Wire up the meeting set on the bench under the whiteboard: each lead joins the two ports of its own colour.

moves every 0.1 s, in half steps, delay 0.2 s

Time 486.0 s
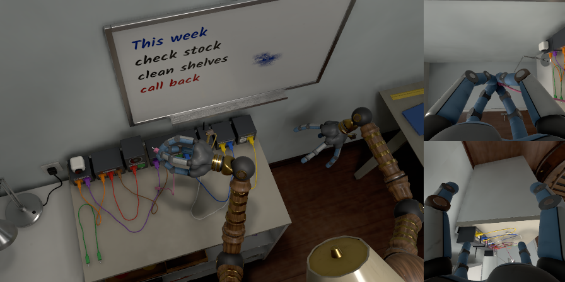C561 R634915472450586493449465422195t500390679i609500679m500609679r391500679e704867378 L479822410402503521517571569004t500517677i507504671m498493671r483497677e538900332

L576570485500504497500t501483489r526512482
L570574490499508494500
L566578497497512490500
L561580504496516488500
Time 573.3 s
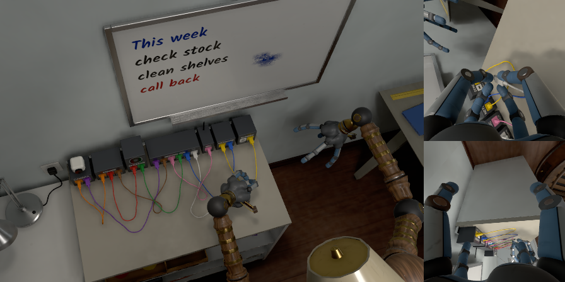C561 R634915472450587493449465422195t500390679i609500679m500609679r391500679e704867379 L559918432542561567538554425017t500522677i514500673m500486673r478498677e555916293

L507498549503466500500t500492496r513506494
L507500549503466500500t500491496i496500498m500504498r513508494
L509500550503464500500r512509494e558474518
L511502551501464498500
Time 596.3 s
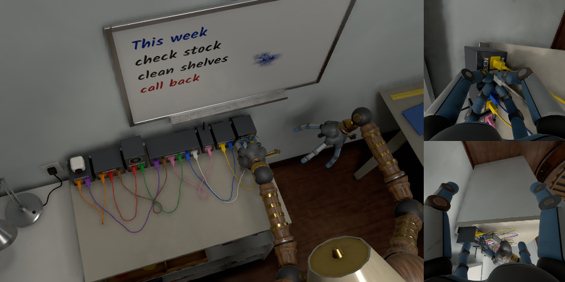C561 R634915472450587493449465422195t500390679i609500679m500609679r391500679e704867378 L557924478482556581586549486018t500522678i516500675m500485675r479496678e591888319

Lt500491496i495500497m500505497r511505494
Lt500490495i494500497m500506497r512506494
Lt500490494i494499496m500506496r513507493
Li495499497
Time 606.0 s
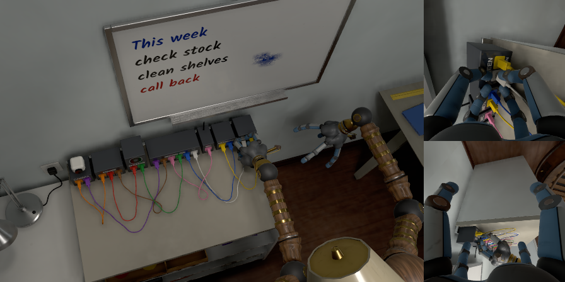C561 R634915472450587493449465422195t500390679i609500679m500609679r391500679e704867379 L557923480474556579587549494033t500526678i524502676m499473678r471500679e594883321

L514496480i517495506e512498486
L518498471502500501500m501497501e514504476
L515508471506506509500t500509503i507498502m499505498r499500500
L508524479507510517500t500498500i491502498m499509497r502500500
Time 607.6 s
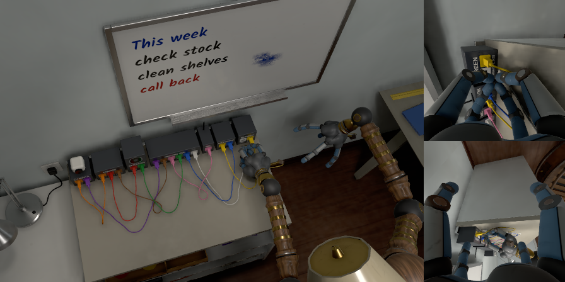C561 R634915472450587493449465422195t500390679i609500679m500609679r391500679e704867378 L560928472473546585578563491026t500524679i522500678m500478678r478500678e591894309

L498496496497502500500t500504500i504500500m500497500r497500500
L500490490493508500500t500504500i503500500
L499484487484512499500
L498482486480516498500t500501500
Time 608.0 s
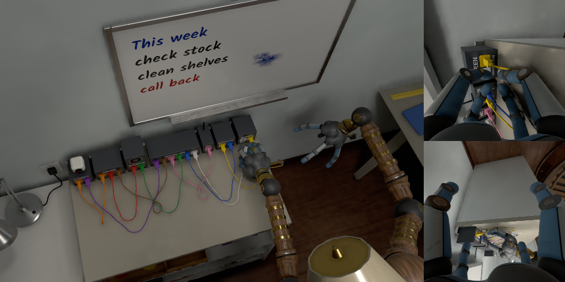C561 R634915472450586493449465422195t500390679i609500679m500609679r391500679e704867378 L560928472475548584577562488033t500527679i526500679m500475679r475500679e590895308

L496482488478518497500t500499500
L492488490476518496500
L491490491476518496500
L489492495476518496500
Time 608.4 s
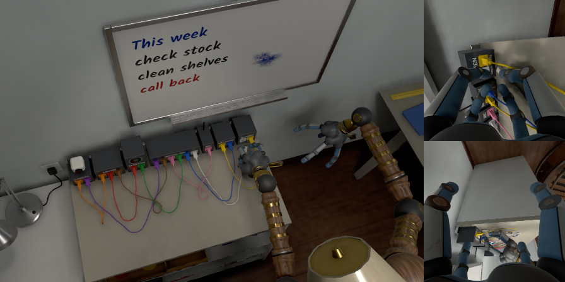C561 R634915472450586493449465422195t500390679i609500679m500609679r391500679e704867378 L560925469486562577575557468034t500527679i526500679m500474679r474500679e588894312

L486494495476518496500
L487494494478518497500
L490494493481514496500
L493496495487508498500
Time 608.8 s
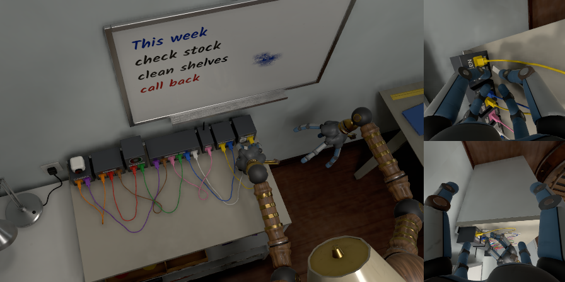C561 R634915472450587493449465422195t500390679i609500679m500609679r391500679e704867378 L558925468498575566571548448034t500527679i526500679m500474679r474500679e586890321

hold
hold
hold
L498512499501502498500
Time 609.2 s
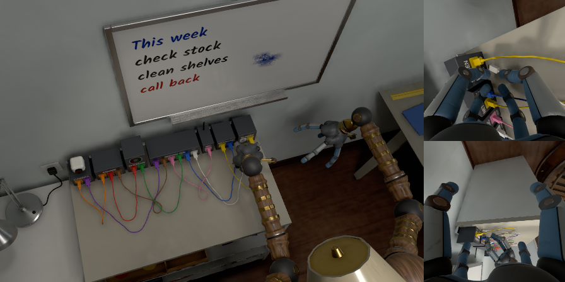C561 R634915472450587493449465422195t500390679i609500679m500609679r391500679e704867378 L557925467501579562569544443034t500527679i526500679m500474679r474500679e585888325

L500528500e497500505
L498530499e498500503
L501522498e495502504
L498516499e492502504
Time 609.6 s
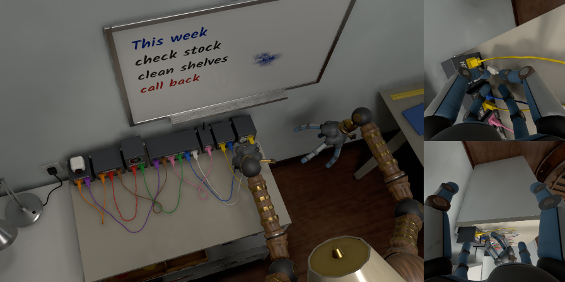C561 R634915472450587493449465422195t500390679i609500679m500609679r391500679e704867378 L558929468502579562569544442034t500527679i526500679m500474679r474500679e585888324

L498510499
hold
L500504497498500499500t500498500i497500500m500502500r503500500
L498504499t500496501i495500500m500505500r505500500
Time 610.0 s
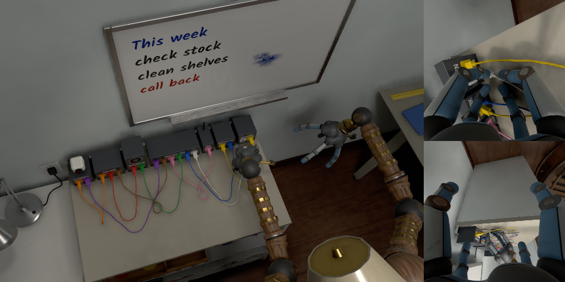C561 R634915472450587493449465422195t500390679i609500679m500609679r391500679e704867378 L558932468502578562569544442032t500525678i526500679m500474679r474500679e584889324

L497504498i495500500
L497504498t500497501i494500500m500505500r505500500
L500504497t500496501i494500500m500505500r505500500
L500504497t500496501i494500500m500505500r505500500
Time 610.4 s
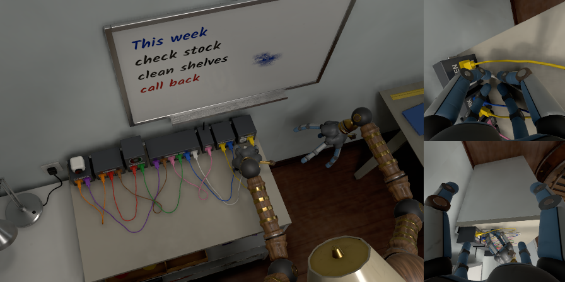C561 R634915472450586493449465422195t500390679i609500679m500609679r391500679e704867378 L558932468502579561569543442023t500520678i522500679m500478679r478500679e584889324

L498504499t500496501i494500500m500505500r505500500
L498504499t500496500i494500499m500505500r505500500
L500504497t500496500i494500499m500506499r505500500
L500504497t500496500i494500499m500506499r505501500
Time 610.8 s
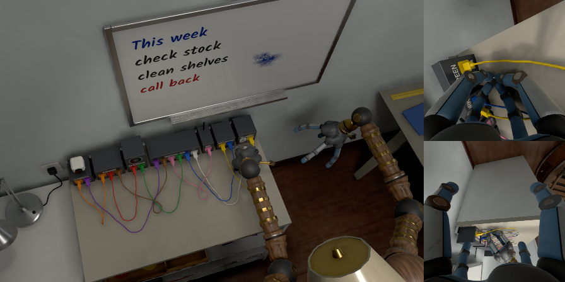C561 R634915472450587493449465422195t500390679i609500679m500609679r391500679e704867378 L558933468502579561569543442009t500512678i515500679m500484679r485499679e584889324

L498504499t500496501i494500500m500505500r505501500
Lt500496500i493500499m500505500r506501500
Lt500495500i491501500m500507499r501501499
L498506499t500493500i490501499m500509500
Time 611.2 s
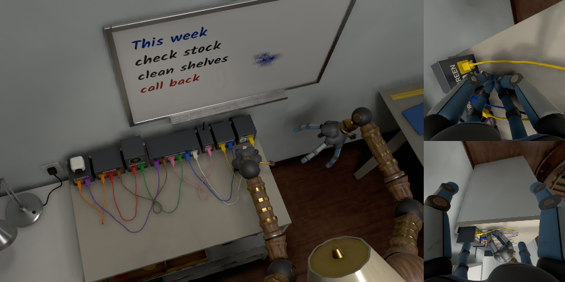C561 R634915472450587493449465422195t500390679i609500679m500609679r391500679e704867378 L558933468502579562569543442003t500509679i512499681m500487680r488498680e584889324

L500506497i489501498m500510500
L499500492t500496498m500512498r504503498
L499494484500498500500t500493496i485502493m500513492r510502496
L501494471t500488493i479502489m501519487r516502492
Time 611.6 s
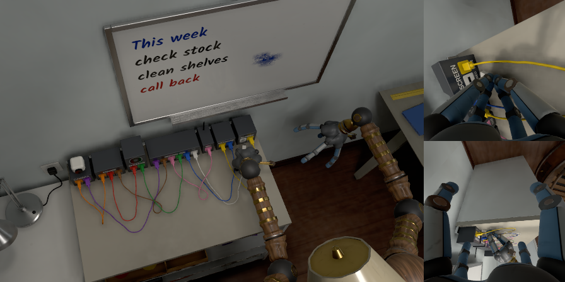C561 R634915472450586493449465422195t500390679i609500679m500609679r391500679e704867379 L558933467502579562569543442000t500507682i511498684m499488684r486498680e584889324

L501494457500496500500t500484491i475501487m501522485r520500489
L503496446t500487493i481502490m502517489r514500492
L503498443500496500500t500489494i483502492m502515492r512500494
L501500447500496500500t500488494i481502491m502517491r514500493
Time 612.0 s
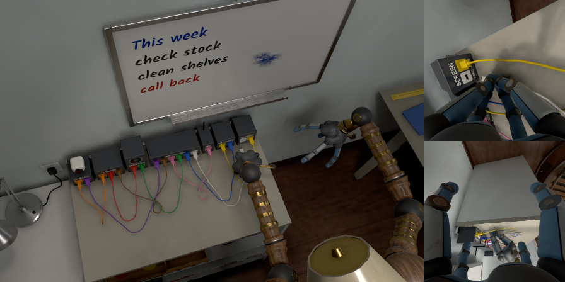C561 R634915472450586493449465422195t500390679i609500679m500609679r391500679e704867378 L558932459501579562571543444000t500508681i510498683m498490682r488500680e585894316

L501500457499496502500t500486492i479502489m502519489r516500491e506514467
L501504471t500485492i477502488m502520488r517500490e507506480
L500508483m502521488
Lt500493495i485502492m501512492r510500493
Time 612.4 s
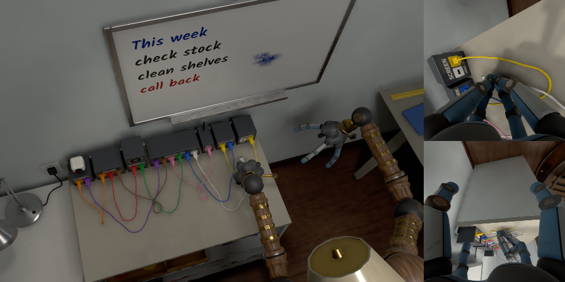C561 R634915472450586493449465422195t500390679i609500679m500609679r391500679e704867379 L559933450499579562572544446000t500507681i510498684m499490682r488500680e585898307

L498500496t500510499i506502498m501496495r496501497
L500496497t500517498i515502496m501486497r487501499
L500492497t500521500i519502498m501485498r485500500
L500490497t500519499i513501497
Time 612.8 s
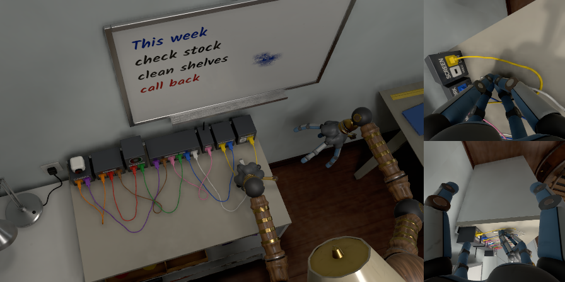C561 R634915472450587493449465422195t500390679i609500679m500609679r391500679e704867379 L559933449499579562572544446002t500510680i512499683m499488679r486500678e585899306

L498488499t500508500i500500499m501499501r501500501
L498480499t500508499i500500498m501498500r499500500
L498470499503500500500t500506500i505500499m500494500r495500500
L498470499514506498500t500503501
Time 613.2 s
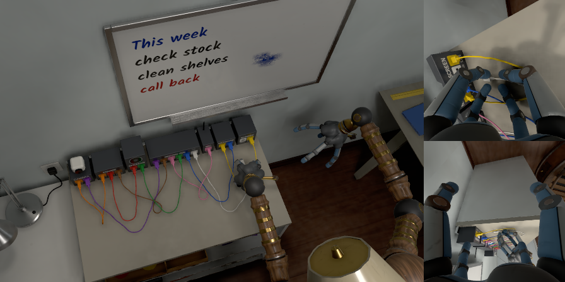C561 R634915472450587493449465422195t500390679i609500679m500609679r391500679e704867378 L559930449499579561572544446033t500529678i523500679m500476679r476500679e586898307

L498476499526514498500t500500501
L497480498530516499500t500498501
L497480498528516498500
L500486497518510498500
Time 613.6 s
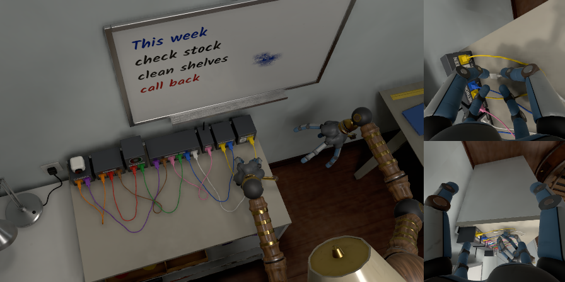C561 R634915472450586493449464422195t500390679i609500679m500609679r391500679e704867378 L559925449504570571568550447042t500532679i530500678m500470679r470500679e580904301

L498494499510504500500
Le502500501
hold
hold
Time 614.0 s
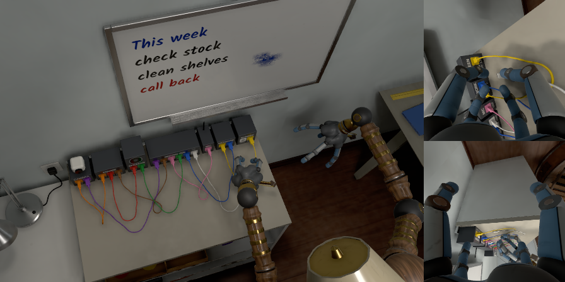C561 R634915472450587493449465422195t500390679i609500679m500609679r391500679e704867379 L559922450509562578566556449042t500531679i530500678m500469679r469500679e576908297

hold
L497506508500488500500
L496512517500474500500
L496512519500468500500
